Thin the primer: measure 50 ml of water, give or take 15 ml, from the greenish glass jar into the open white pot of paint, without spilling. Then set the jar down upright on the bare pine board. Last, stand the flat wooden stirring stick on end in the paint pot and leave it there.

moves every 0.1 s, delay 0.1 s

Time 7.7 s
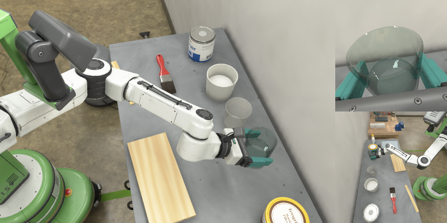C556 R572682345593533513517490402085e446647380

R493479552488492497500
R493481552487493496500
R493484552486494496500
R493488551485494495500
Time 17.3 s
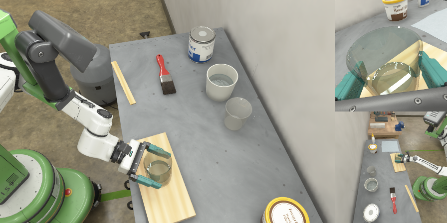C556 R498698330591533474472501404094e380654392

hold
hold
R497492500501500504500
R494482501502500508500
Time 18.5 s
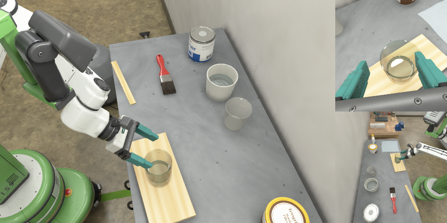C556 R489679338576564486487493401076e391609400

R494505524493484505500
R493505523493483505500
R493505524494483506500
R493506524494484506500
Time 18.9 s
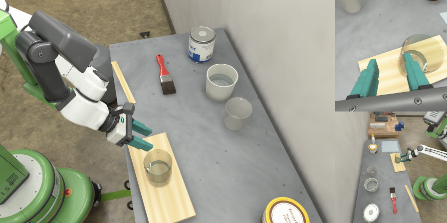C556 R486681348572569497513483402046e385611399

R493506523493484506500
R493506522493483506500
R493505523494483506500
R492505523494484506500
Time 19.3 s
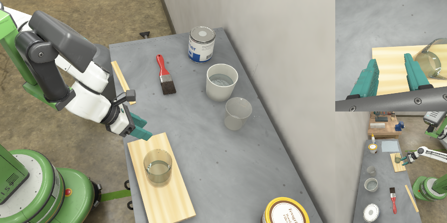C556 R483684358565576507538476411046e381612399

R492506523493484506500
R492506523493483506500e496505499
R492505522493483506500e495503500
R492505522494484506500e497500500
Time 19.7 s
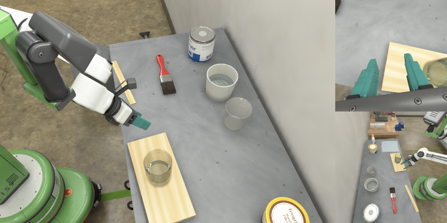C556 R480686368555582514561472426046e379612399

R492506523494484506500
R492506522494483506500
R492504522494483505500
R492505522493484506500
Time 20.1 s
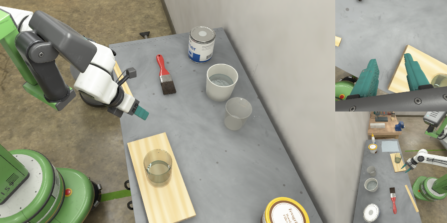C556 R477689378543588518579472446046e378613399

R492505522493484506500
R492505521494484506500
R492505521494484506500
R492505521493484506500
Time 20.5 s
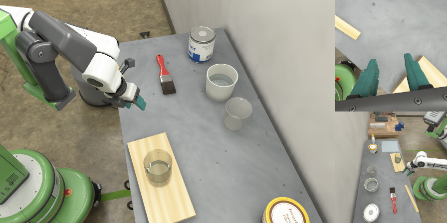C556 R473691387531593518592475470046e378613399

R492505521493483506500
R492505521494483506500
R492505520494484505500
R492505520493484505500
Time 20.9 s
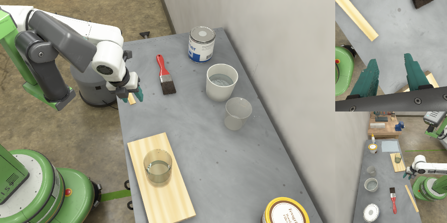C556 R470693395520597515598481493046e380615399

R492505521493483506500
R493505521494484506500
R492505520494484506500e508502501
R492504518494484506500e507502502
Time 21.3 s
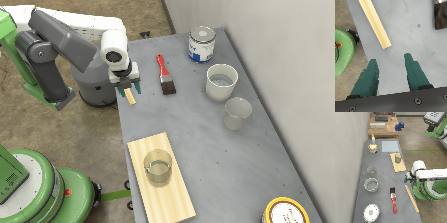C556 R466696405508599507597491522046e381617399

R494503515495487505500e507503502
R496503510496492503500e505502501
R498501506498496501500e502500501
hold
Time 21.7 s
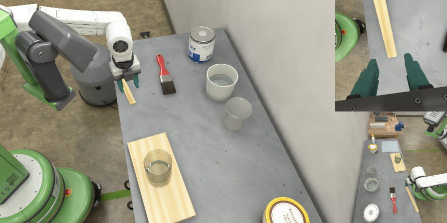C556 R464697412500600500592500540046e384618400

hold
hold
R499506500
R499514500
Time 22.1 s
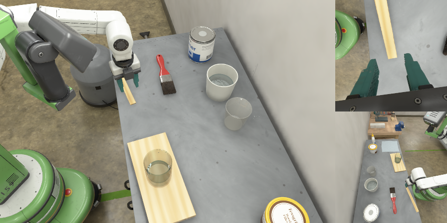C556 R464697412500600499591500541046e384618400

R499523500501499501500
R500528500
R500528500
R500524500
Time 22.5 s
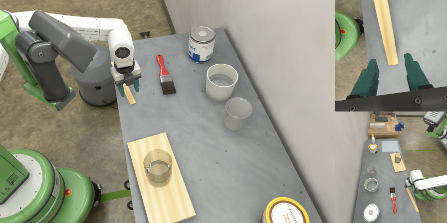C556 R463706412499600500591501542046e386624400

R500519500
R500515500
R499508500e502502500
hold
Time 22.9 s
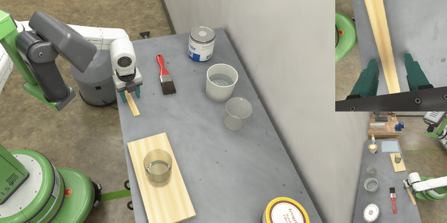C556 R463715412499600500591500542046e387629399

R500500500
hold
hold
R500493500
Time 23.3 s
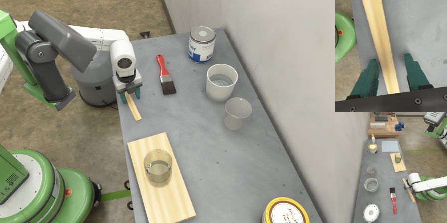C556 R463716412499600500591500542046e387629399

R500485500
R500476500
R500471500500500499500
R500475499
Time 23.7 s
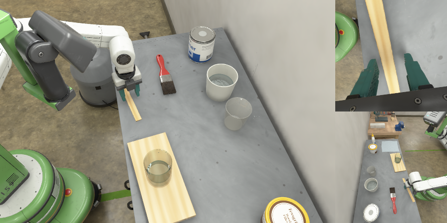C556 R463710412499600501591500542046e386626400

R499483499e497489500
R500491499e499493500
Re500497500
hold
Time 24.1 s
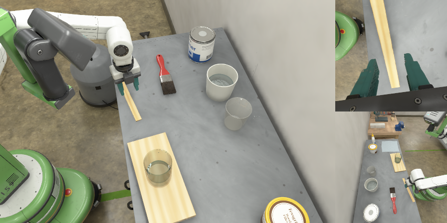C556 R463702412500600501591499542046e384621400

hold
hold
hold
R503503492
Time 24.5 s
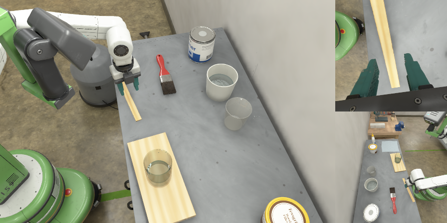C556 R463702412500600501591499542046e384621400

R507506481
R512511469500501500500
R514514461
R512518464
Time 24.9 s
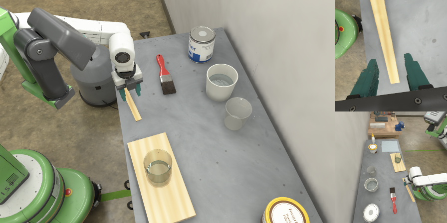C556 R466705405500600501591499541046e387623400

R508519475e514508500
R504520487
R502518495
R500511499
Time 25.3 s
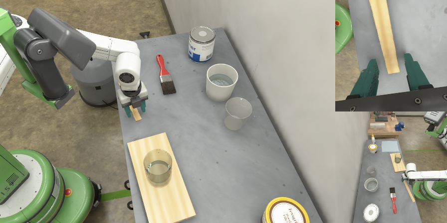C556 R470713393500600501591499541046e392627400

hold
hold
R500500501500500500460
R500500500500500500460
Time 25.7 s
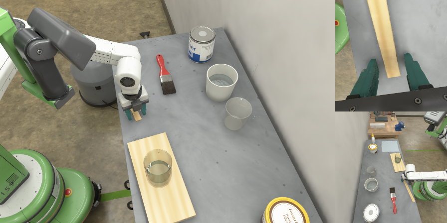C556 R470716393500600501591499541046e392629400

R500500500500500500460
hold
R500500500500500500460
R500500500500500500467
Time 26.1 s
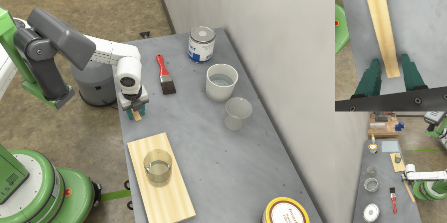C556 R470716393500600500591500541033e392629400

hold
hold
hold
hold
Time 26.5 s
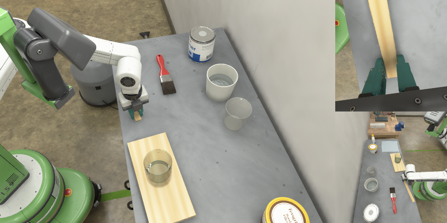C556 R470716393500600500591500541023e393629400

hold
hold
hold
hold
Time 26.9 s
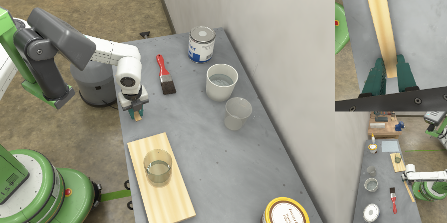C556 R470716393500600500591500541023e393629400

hold
hold
R501492501
R502481501
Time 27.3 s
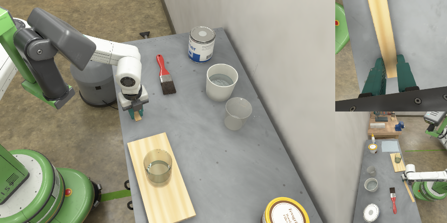C556 R470716393500600500591500541023e393629400

R503467501
R503456501
R504449501e500469502
R505447502
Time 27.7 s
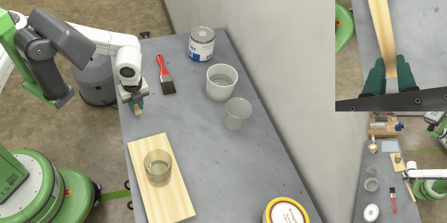C556 R471703394500600501591499541023e392622400

R508447502499499499500
R511449503497498497500e500477499
R520455505494496494500e503484499
R528462507492493490500
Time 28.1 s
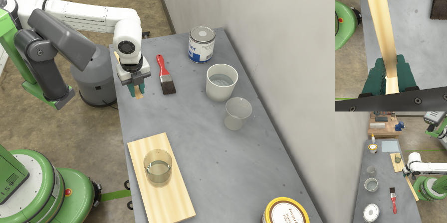C556 R475681395502600499591498542023e391610400

R531472507491492488500
R532479507490492486500
R532484508490492486500
R532485508490491486500
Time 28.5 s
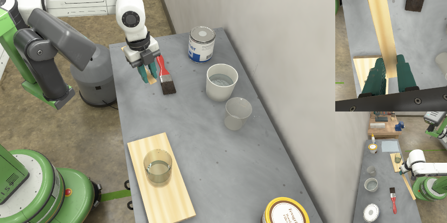C556 R487667398519597487585490553023e393612400

R532484508490491487500e507513500
R532484508490492487500
R532483508491492486500
R531484509490491486500
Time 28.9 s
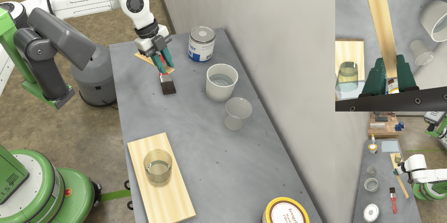C556 R501660401540588476575484565023e397618400

R531483509490491486500
R531483509490492487500
R531482508490492487500e513513498
R531482509490491486500
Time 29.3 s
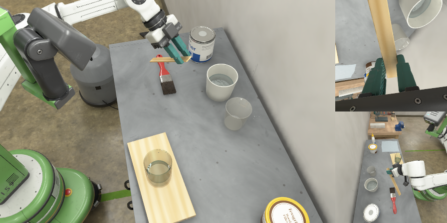C556 R515653405560574470562481576023e402626400

R531482510490491486500
R531482510490491487500
R531482509490491487500
R530482510491491486500
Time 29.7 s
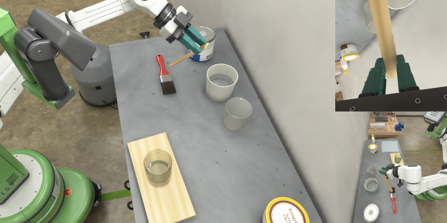C556 R528645409577556469548482586023e408633398

R530482510491492486500e516514493
R530482510490492487500
R529481511490491487500
R529482511490491486500
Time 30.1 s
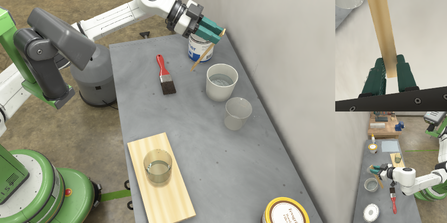C556 R541638414589535472534487593023e417639395

R529482511490491486500
R528482510490492487500
R522485509492493490500
R515490507495495493500
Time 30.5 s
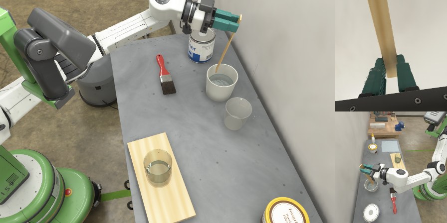C556 R554630418597513480520496598023e427645390

R508494503498497496500
hold
R500499500
R499500500
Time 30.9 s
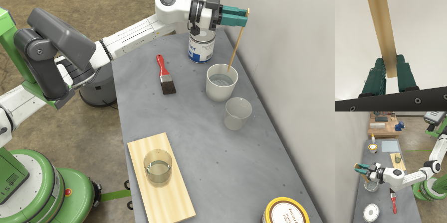C556 R558627420599506485515500599023e432646388

R500501500500500500506
R501506499
R503514499
R504524499e503511494
